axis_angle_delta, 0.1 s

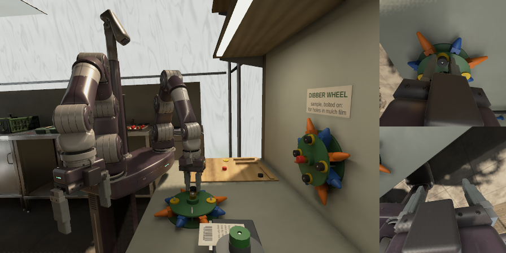R 230 -402 147, 1 0 -100, 0 -100 0, 94. L 338 -36 59, 0 1 -100, 99 15 0, 32. Base. Camera 634 -662 403, -43 89 -15, 90 43 -4

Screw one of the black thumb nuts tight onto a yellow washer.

right position: 0.0 0.0 0.0
left position: -0.1 0.0 0.0; rotation: -0.02 -0.01 1.00 9.4; gripper: 0.0
base: 0.0 0.0 0.0
